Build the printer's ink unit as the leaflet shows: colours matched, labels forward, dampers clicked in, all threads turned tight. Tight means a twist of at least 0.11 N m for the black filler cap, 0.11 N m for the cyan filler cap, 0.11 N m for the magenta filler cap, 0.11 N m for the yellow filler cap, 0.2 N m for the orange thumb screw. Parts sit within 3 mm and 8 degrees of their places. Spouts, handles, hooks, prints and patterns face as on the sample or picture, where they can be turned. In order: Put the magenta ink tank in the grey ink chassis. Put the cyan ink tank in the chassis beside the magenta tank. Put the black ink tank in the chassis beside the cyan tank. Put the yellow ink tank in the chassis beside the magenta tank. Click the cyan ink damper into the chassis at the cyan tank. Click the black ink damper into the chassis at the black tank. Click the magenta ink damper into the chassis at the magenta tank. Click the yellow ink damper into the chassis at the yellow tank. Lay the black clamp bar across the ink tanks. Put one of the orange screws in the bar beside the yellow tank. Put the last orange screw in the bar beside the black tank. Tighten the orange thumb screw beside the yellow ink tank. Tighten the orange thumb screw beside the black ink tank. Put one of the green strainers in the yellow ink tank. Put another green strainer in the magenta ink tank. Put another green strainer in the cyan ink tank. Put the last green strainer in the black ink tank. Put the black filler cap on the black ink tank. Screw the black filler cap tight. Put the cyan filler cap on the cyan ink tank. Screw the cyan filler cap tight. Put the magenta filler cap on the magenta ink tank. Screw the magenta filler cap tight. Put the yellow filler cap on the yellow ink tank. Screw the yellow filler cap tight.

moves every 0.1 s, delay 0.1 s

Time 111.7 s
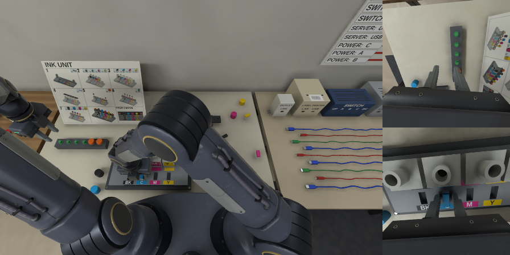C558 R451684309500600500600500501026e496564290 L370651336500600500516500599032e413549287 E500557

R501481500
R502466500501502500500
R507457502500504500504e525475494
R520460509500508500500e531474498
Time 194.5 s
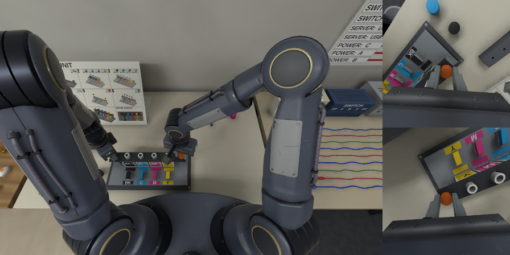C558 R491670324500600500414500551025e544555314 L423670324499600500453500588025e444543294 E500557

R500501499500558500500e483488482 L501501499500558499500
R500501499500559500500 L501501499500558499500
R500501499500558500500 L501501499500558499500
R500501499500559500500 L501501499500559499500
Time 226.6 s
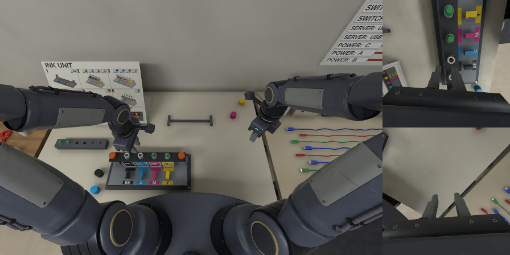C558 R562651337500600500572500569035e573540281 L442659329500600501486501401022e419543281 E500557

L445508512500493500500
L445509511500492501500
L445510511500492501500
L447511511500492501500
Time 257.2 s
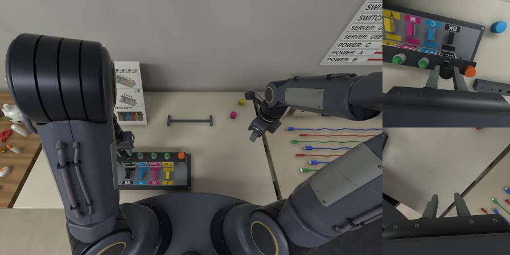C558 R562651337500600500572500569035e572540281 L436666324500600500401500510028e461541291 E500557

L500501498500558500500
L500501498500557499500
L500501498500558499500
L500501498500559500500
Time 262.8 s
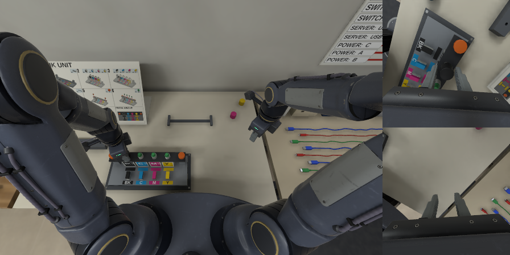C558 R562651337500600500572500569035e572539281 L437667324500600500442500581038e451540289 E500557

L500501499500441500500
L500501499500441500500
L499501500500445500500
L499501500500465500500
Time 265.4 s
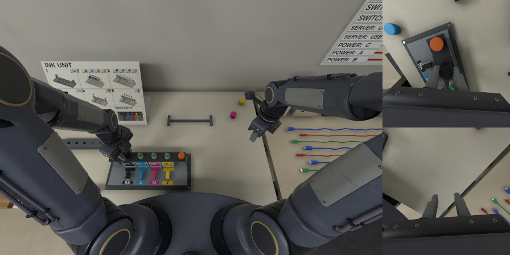C558 R562651337500600500572500569035e572539281 L437667324500600500559500581028e438540286 E500557

L499501499500558500500
L499501499500558500500
L499501499500559500500
L499501500500558500500
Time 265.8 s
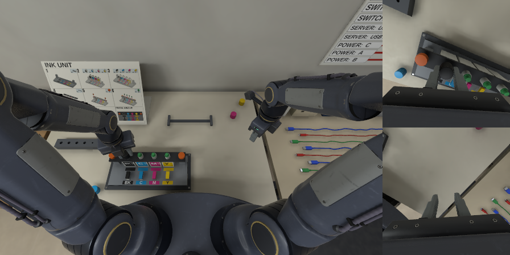C558 R562651337500600500572500569035e572539281 L437667324500600500599500511028e431541285 E500557

L499501500500559500500
L499501500500558500500
L499501500500558500500
L499501500500558500500
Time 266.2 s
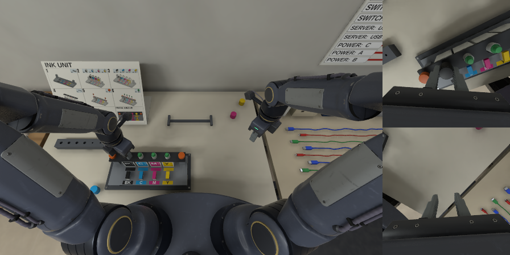C558 R562651337500600500572500569035e572540281 L436667324500600500574500433028e426542284 E500557

L500501500500558500500
L500501500500558500500
L500501500500558500500
L500501500500558500500
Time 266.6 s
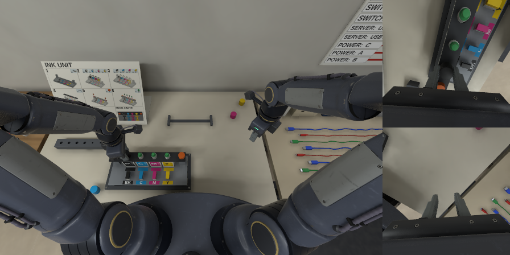C558 R562651337500600500572500569035e573540281 L436667324500600500500500400028e422544284 E500557

L500501500500558500500
L500501499500558500500
L500501499500558500500
L500501499500546500510
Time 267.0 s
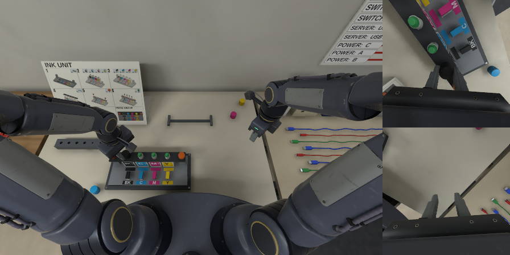C558 R562651337500600500572500569035e573540281 L436667324500600500426500433028e418545283 E500557

L500501499500524500500
hold
hold
L501501499500500500500
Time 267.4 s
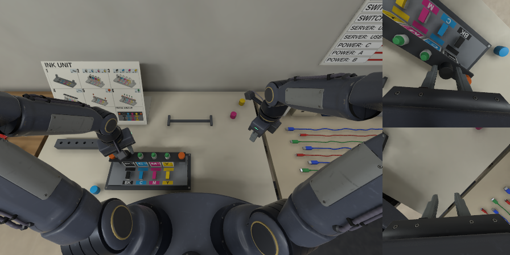C558 R562651337500600500572500569035e573540281 L436667324500600500414500450038e417545283 E500557

hold
L500501499500488500500
L500501499500465501500
L500501499500448501500
L500501499501442500500
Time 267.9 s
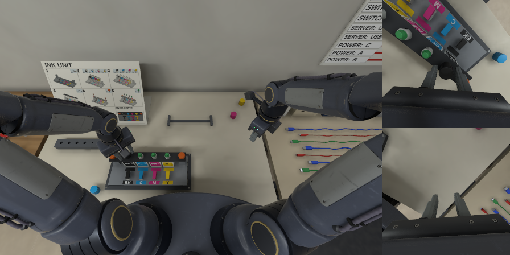C558 R562651337500600500572500569035e573539281 L437667324500600499433499425038e419545284 E500557

L500501499501442500500
L500500498500441500500
L500500498500441500500
L500501499500442500500
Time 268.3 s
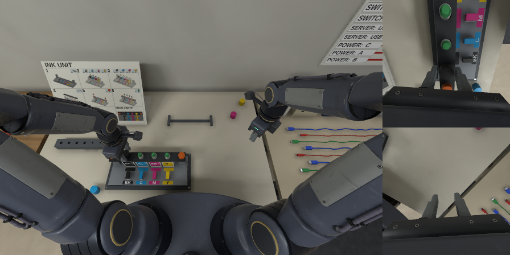C558 R562651337500600500572500569035e573539281 L436667324500600500511500401038e422543284 E500557

L500501499500442500500
L500501499500441500500
L500501498500441500500
L501501498500442500500e514496502
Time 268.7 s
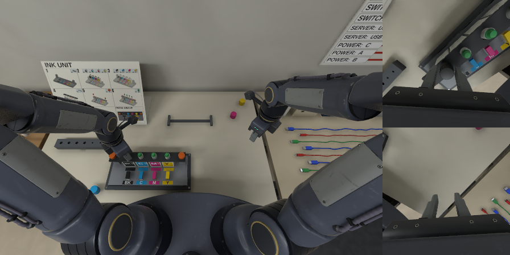C558 R562651337500600500572500569035e573539281 L436667324500600500581500441038e426542285 E500557

L501501499500441500500
L501500499500441500500
L500501499500442500500
L500501499500441500500
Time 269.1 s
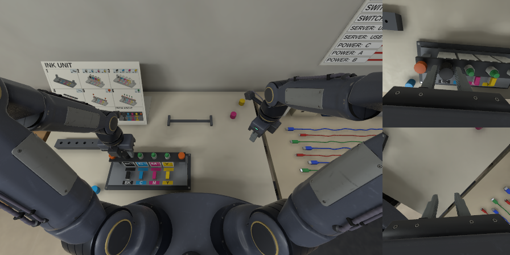C558 R562651337500600500572500569035e572540281 L437667324500600500598500521038e432541286 E500557

L500501499500442500500
L500500500500442500500
L500501499500442500500
L501501499500441500500
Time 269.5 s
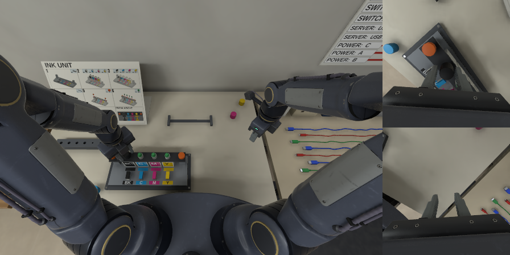C558 R562651337500600500572500569035e572540281 L437667324500600499550500587038e439540288 E500557

L501501499500443500500
L500501500500441500500
L500501500500441500500
L500501500500443501500
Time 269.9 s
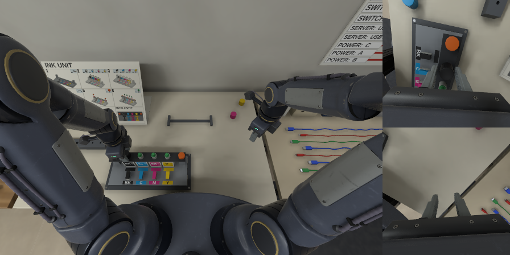C558 R562651337500600500572500569035e572540281 L437668324500600499468501595038e448540290 E500557

L500501499500442501500
L500501499501442500500
L500501499501442500500
L499501499500441500500
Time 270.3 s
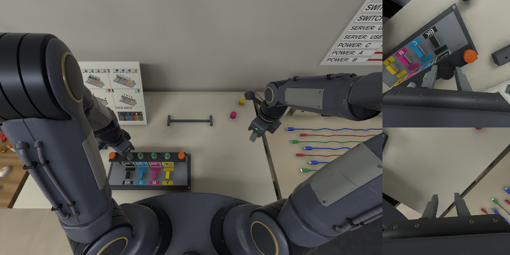C558 R562651337500600500572500569035e572540281 L437668324500600500408500540038e459542292 E500557

L499501500500455500500
L500501500500477500500
hold
hold
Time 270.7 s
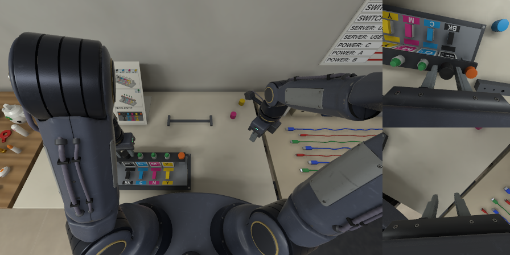C558 R562651337500600500572500569035e572540281 L437667324500600500401500489038e465543294 E500557

hold
hold
L499501499500500500485
hold
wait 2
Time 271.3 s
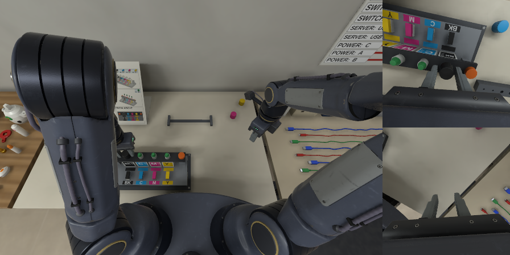C558 R562651337500600500572500569035e572540281 L436668324500600500401500489038e465543294 E500557

hold
hold
L500501499500504500500
L500501499500523500500
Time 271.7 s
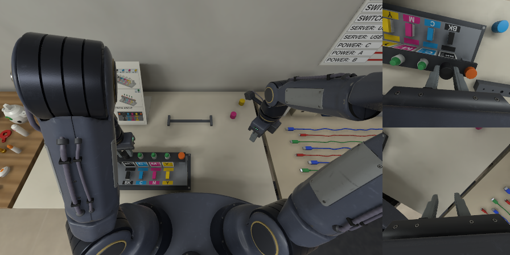C558 R562651337500600500572500569035e572540281 L436668324500600500400500491028e465543294 E500557

L500501499500545500500
L500501498500555500500
L500501498500559500500
L500501498500558500500
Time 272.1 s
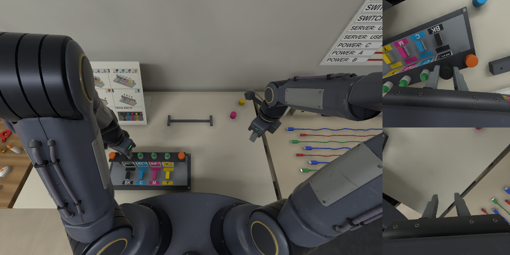C558 R562651337500600500572500569035e572540281 L437668324500600500419500558028e455541291 E500557

L500501498500559500500
L500501498500557500500
L500501498500558500500
L499501498500559500500
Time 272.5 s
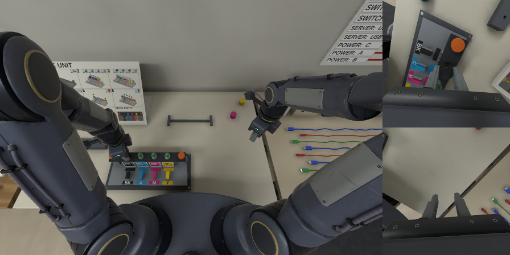C558 R562651337500600500572500569035e572540281 L437668324500600500488500599028e445540289 E500557

L499501498500559500500
L499501498500558500500
L499501499500557500500
L499501499500557500500
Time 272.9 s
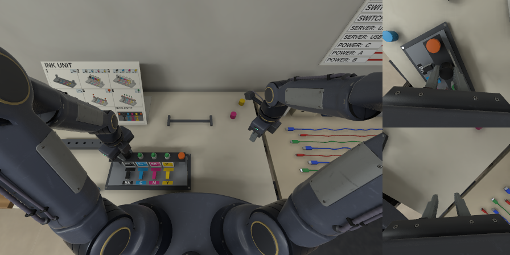C558 R562651337500600500572500569035e572540281 L437668324500600500567500574028e437540287 E500557

L499501499500557500500
L499501499500559500500
L499501499500559500500
L499501499500558500500
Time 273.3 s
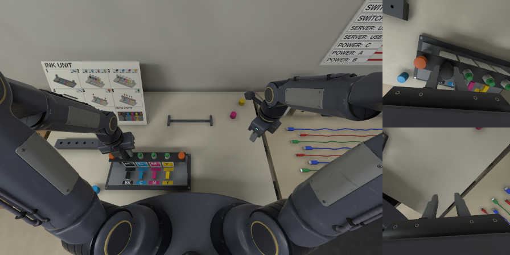C558 R562651337500600500572500569035e572540281 L437668324500600500600500501028e430541286 E500557

L499501500500559500500
L499501500500558500500
L499501500500557500500
L499501500500558500500
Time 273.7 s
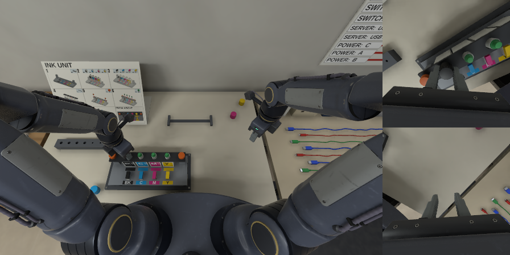C558 R562651337500600500572500569035e572540281 L436668324500600500567500426028e425543285 E500557

L500501500500558500500
L500501500500559500500
L500501500500558500500
L500501500500558500500
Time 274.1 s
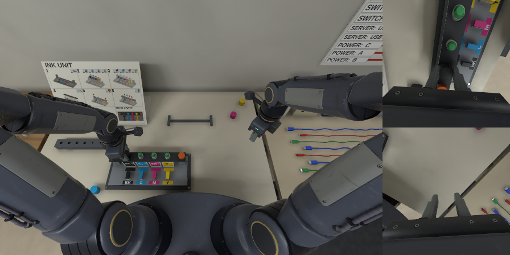C558 R562651337500600500572500569035e573540281 L436668324500600500491500400028e421544285 E500557

L500501500500559500500
L500501499500559500500
L500501499500559500500
L500501499500558500500
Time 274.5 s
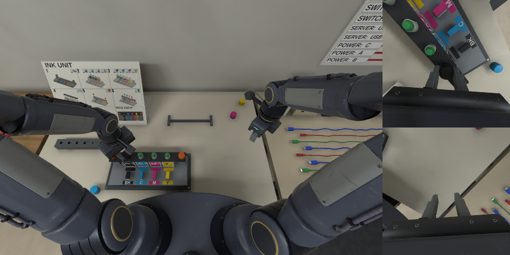C558 R562651337500600500572500569035e573540281 L436668324500600500420500440028e417546284 E500557

L501501499500559500500
L501501499500559500500
L500501499500555500500
L500501499500535500500
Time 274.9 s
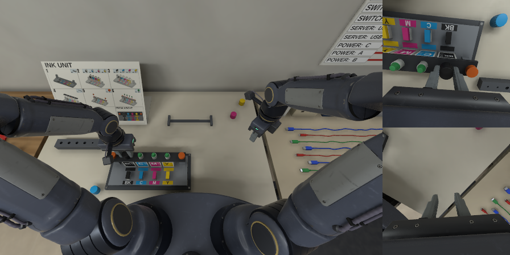C558 R562651337500600500572500569035e573540281 L437668324500600500402500518028e413547284 E500557

L500501499500514500500
hold
hold
L500501499500501500510
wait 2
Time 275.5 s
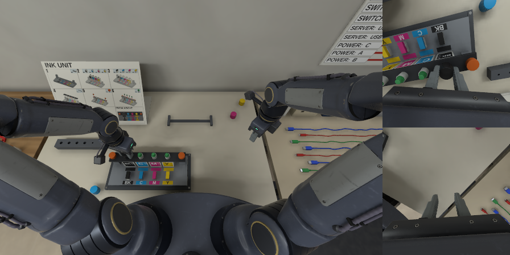C558 R562651337500600500572500569035e573540281 L437668324500600500405500530028e413548284 E500557

L500501499500500500500
L500501499500496500500
L500500499500477500500
L500500499500455500500
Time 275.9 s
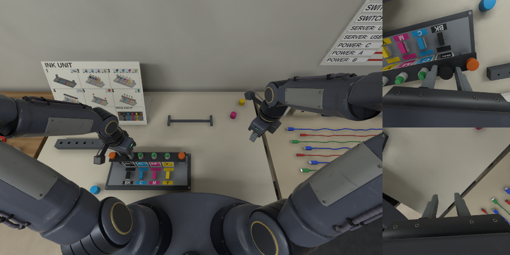C558 R562651337500600500572500569035e573540281 L437668324500600500403500525038e413547284 E500557

L501501499500444500500
L501501499500442500500
L500501499500442500500
L500500499501442500500
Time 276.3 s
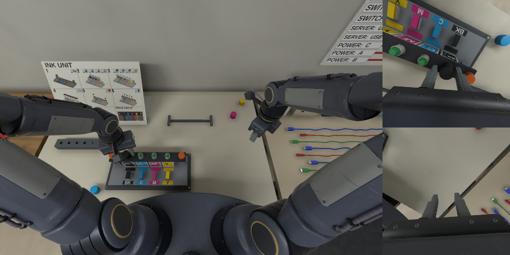C558 R562651337500600500572500569035e573540281 L437668324500600499414500449038e417546284 E500557

L500501499500442501500
L500501499500441501500
L500501499500441500500
L500500499500442500500
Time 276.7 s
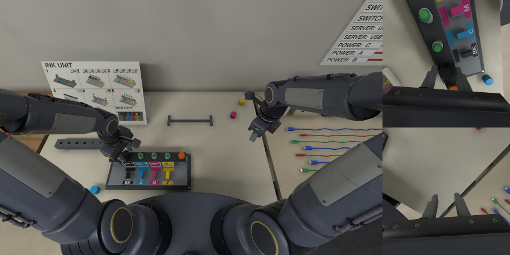C558 R562651337500600500572500569035e573540281 L437668324500600500480500402038e420544285 E500557

L500501499500442500500
L501501499500441500500
L501501499500442500500
L500501499500442500500e514496501
